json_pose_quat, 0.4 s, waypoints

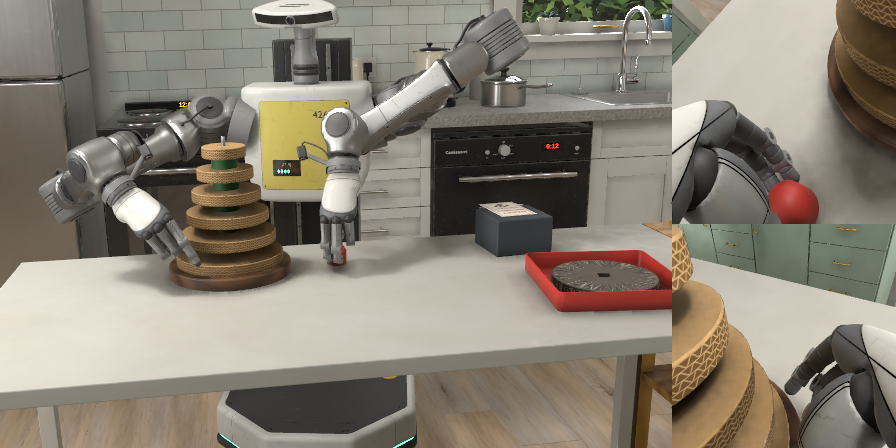R 633 -161 841, -31 48 -82, 85 52 -2, 51, tips 11 5 134, 16 97 135, 7 47 80, -11 43 71. L 534 103 814, -22 2 -97, -97 5 22, 33, tips 14 -25 134, 26 -74 135, 7 -74 135, -11 -44 71. Base. Camera 1947 223 1240, -96 -8 -25, -8 100 -2
{"right": {"position": [0.633, -0.161, 0.841], "rotation": [0.265, -0.469, -0.831, -0.138], "gripper": 0.051, "thumb": [0.011, 0.005, 0.134], "index": [0.016, 0.097, 0.135], "middle": [0.007, 0.047, 0.080], "ring": [-0.011, 0.043, 0.071]}, "left": {"position": [0.534, 0.103, 0.814], "rotation": [0.073, 0.685, -0.720, -0.086], "gripper": 0.033, "thumb": [0.014, -0.025, 0.134], "index": [0.026, -0.074, 0.135], "middle": [0.007, -0.074, 0.135], "ring": [-0.011, -0.044, 0.071]}, "base": [0.000, 0.000, 0.000]}

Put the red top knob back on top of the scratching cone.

{"right": {"position": [0.633, -0.160, 0.836], "rotation": [0.265, -0.465, -0.833, -0.140], "thumb": [0.010, 0.004, 0.134]}, "left": {"position": [0.529, 0.074, 0.884], "rotation": [0.084, 0.771, -0.626, -0.075], "gripper": 0.015, "thumb": [0.017, -0.055, 0.125], "index": [0.024, -0.057, 0.131], "middle": [0.006, -0.060, 0.130], "ring": [-0.011, -0.044, 0.066]}}
